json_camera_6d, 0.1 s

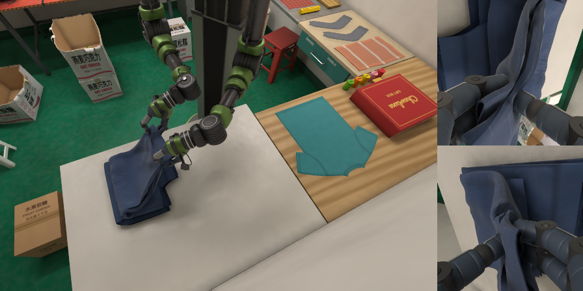R -266 -52 803, -48 71 52, 73 0 69, 1, tips 0 -7 142, 12 11 145, -12 11 145. L -202 59 733, -60 48 63, -73 0 -69, 0, tips 0 7 141, 12 -9 145, -12 -8 144. Base. Camera 865, 5 -50 -87
{"right": {"position": [-0.266, -0.052, 0.803], "rotation": [-0.487, -0.708, 0.511, 0.727, -0.005, 0.686], "gripper": 0.001, "thumb": [0.000, -0.007, 0.142], "index": [0.012, 0.011, 0.145], "middle": [-0.012, 0.011, 0.145]}, "left": {"position": [-0.202, 0.059, 0.733], "rotation": [0.333, 0.875, -0.351, -0.725, 0.000, -0.688], "gripper": 0.000, "thumb": [0.000, 0.007, 0.141], "index": [0.012, -0.009, 0.145], "middle": [-0.012, -0.008, 0.144]}, "base": [0.000, 0.000, 0.000]}

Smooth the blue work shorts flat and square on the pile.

{"right": {"position": [-0.273, -0.058, 0.785], "rotation": [-0.484, -0.708, 0.514, 0.740, -0.018, 0.673], "gripper": 0.000, "thumb": [0.000, 0.015, 0.129], "index": [0.012, -0.009, 0.135], "middle": [-0.012, -0.009, 0.135]}, "left": {"position": [-0.208, 0.052, 0.714], "rotation": [0.335, 0.876, -0.347, -0.740, 0.017, -0.672], "gripper": 0.000, "thumb": [0.000, -0.014, 0.129], "index": [0.012, 0.010, 0.135], "middle": [-0.012, 0.009, 0.136]}, "base": [0.000, 0.000, 0.000]}
